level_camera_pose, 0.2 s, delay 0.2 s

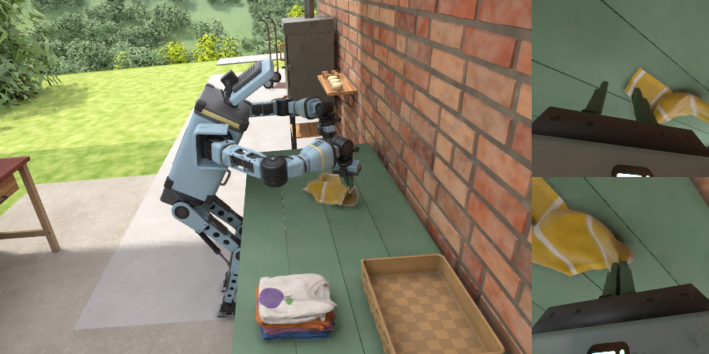R 292 820 1497, 20 96 17, 85 -8 -51, 4. L 256 811 1898, 6 99 -16, 33 -17 -93, 43. Base. Camera 1717, -4 45 89, 100 9 0
R573705624520596517585492449004 L564703724506599484533483407043 B500500500

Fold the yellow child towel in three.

R576718617512597519580502440000 L569710718506600496511496401043
